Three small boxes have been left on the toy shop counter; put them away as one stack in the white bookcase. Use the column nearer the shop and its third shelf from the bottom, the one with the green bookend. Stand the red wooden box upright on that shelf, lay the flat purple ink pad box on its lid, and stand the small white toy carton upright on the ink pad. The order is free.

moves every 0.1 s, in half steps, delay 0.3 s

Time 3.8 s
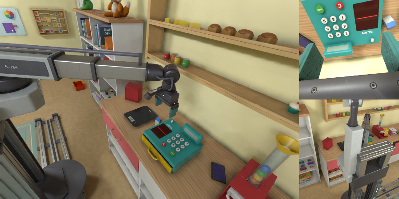C534 R528606387500600500441500580094e503558388

hold
B500497500
B500489500
B500478500
B500467500
B500457500
B500449500
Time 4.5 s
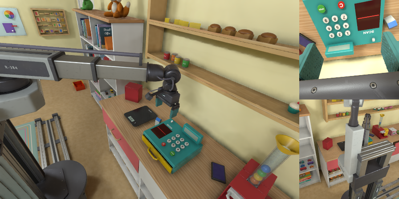C534 R530606385500600500441500580094e505558386

B500442500
B500437500
B499435500
B499434500
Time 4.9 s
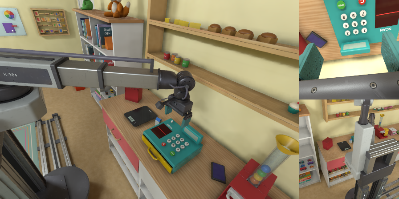C534 R542606369500600500441500580094e515558372

B500434500
B500438500
B500443500
B500450500
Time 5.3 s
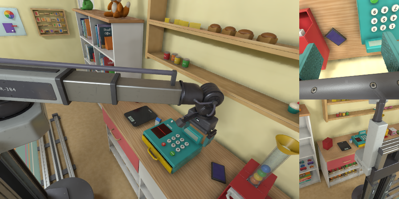C534 R559606346500600500441500580094e532558349

B500458500
B500467500
B500477500
B500487500
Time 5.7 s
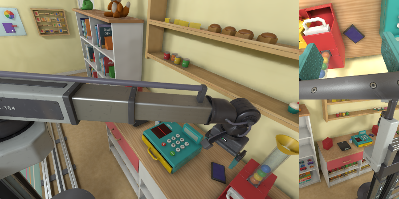C534 R573607326500600500441500580094e547558328

hold
hold
hold
hold
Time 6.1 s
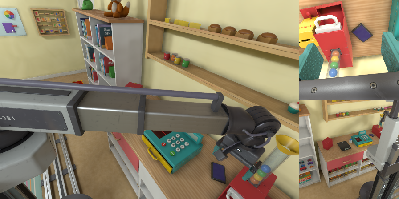C534 R578607319500600500441500580094e553558320

hold
hold
hold
E509501
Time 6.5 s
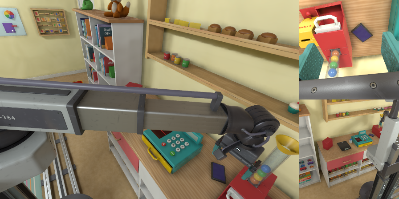C534 R578606320500600500441500580094e553558320

E532504
E561508
E583511
E585512
E565509
hold
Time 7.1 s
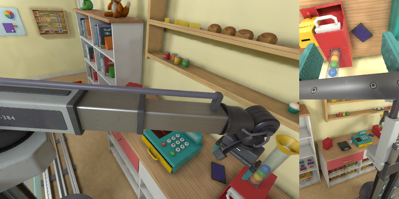C534 R578606319500600500441500580094e553558320

hold
hold
hold
hold
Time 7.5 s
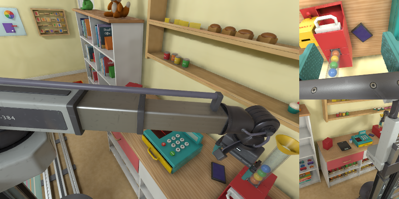C534 R578606319500600500441500580094e553558320

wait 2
R500504500
R500514500e500514500
R500528500e500528500
R500542500e500540500
R500556500e500546500
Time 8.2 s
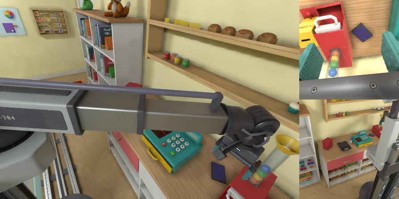C534 R578607319500600500441500580094e553558320

R500562500e500548500
R500562500e500548500
R500560500e500548500
R500560500e500546500
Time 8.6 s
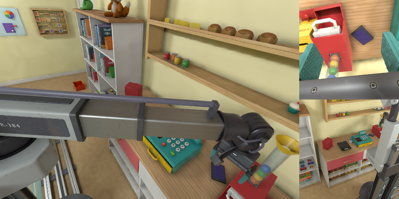C534 R578614319500600500441500580094e553565320

R500560500e500546500
R500560500e500548500
R500562500e500548500
R500560500e500546500
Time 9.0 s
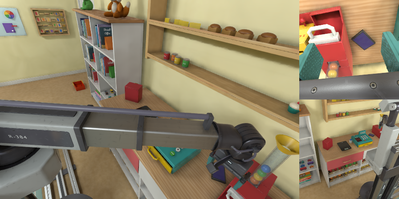C534 R578624319500600500441500580094e553575320

R500558500e500546500
R500552500e500546500
R500538500e500538500
hold
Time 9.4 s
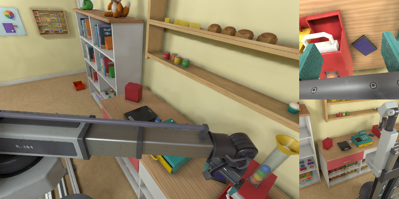C534 R578633319500600500441500580094e553585320

hold
R500498500
hold
hold
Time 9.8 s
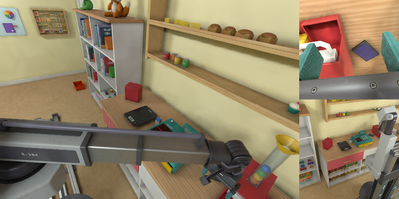C534 R578642319500600500441500580094e553593320

R507502514500494500500
R515502531500488500500
R527500552500480500500
R538498566500474500500
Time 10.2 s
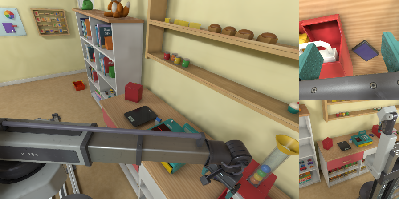C534 R578641319500600500441500580094e553592320

R552500581500468500500
R564500586500464500500
R574500586500460500500
R576500580500460500500
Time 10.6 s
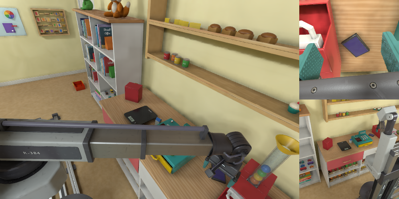C534 R584641331500600500429500570094e558593328

R571502568501466498500
R561502555501472498500
R550500543501478498500
R541498532500482500500
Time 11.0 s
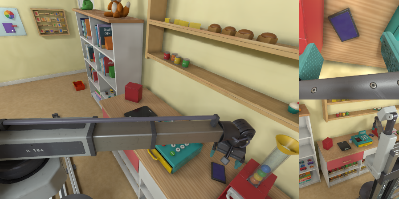C534 R599641348499600499412500548094e573592343

R525498516500490500500
R510500506
hold
hold
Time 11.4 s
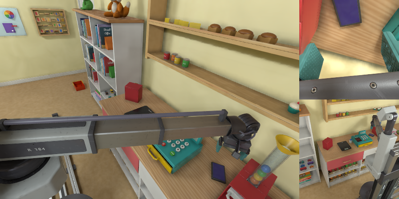C534 R608641355500600500407500536094e583593351

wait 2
R500508500e500508500
R500522500e500522500
R500538500e500536500
R500550500e500546500
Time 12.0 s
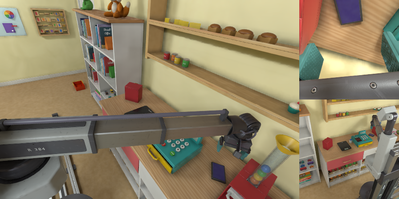C534 R609641356500600500406500534094e585593352

R500560500e500548500
R500560500e500548500
R500560500e500548500
R500562500e500548500
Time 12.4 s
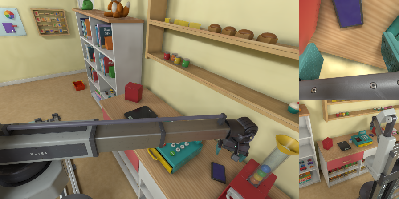C534 R609648356500600500406500534094e585599352

R500562500e500548500
R500562500e500546500
R500560500e500548500
R500560500e500548500
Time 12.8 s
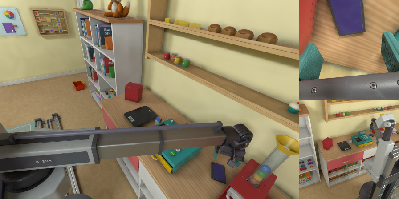C534 R609657356500600500406500534094e585609352

R500560500e500546500
R500556500e500548500
R500546500e500546500
R500530500e500530500
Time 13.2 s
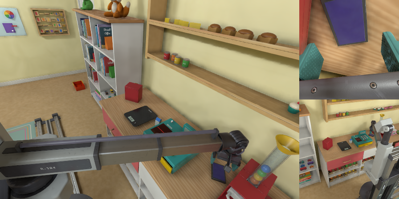C534 R609668356500600500406500534094e585619352

hold
hold
hold
hold
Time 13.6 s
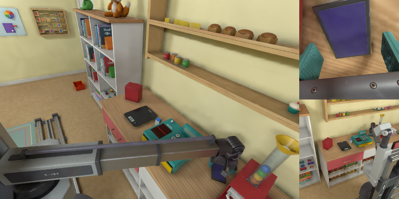C534 R609677356500600500406500534094e585628352

hold
R500510500e500510500
R500522500e500522500
R500532500e500532500
R500528500e500528500
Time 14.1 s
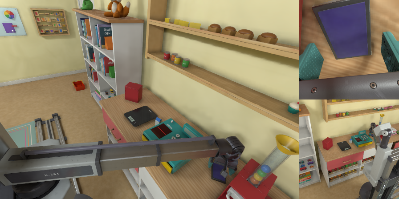C534 R609677356500600500406500534094e585628352

hold
hold
hold
hold
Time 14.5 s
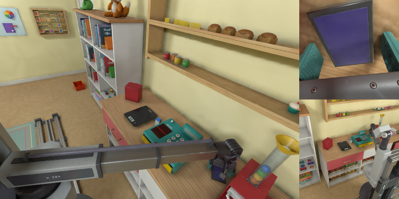C534 R609682356500600500406500534094e585633352

R500500500500500500473
hold
hold
hold
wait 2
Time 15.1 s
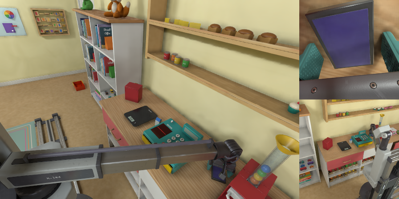C534 R609682356500600500406500534094e585633352

hold
hold
hold
hold
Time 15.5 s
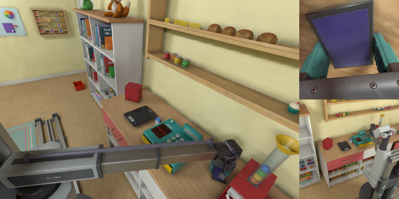C534 R609682356500600500406500534070e585633352

hold
R500494500e500494500
R500480500e500480500
R500464500e500466500
R500452500e500456500
R500442500e500452500
R500436500e500452500
R500438500e500452500
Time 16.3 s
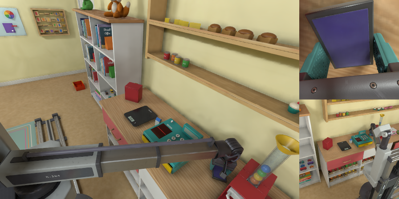C534 R609679356500600500406500534069e585630352

R500438500e500454500
R500440500e500452500
R500438500e500452500
R500438500e500452500
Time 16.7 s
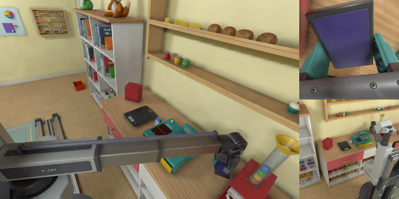C534 R609670356500600500406500534069e585620352

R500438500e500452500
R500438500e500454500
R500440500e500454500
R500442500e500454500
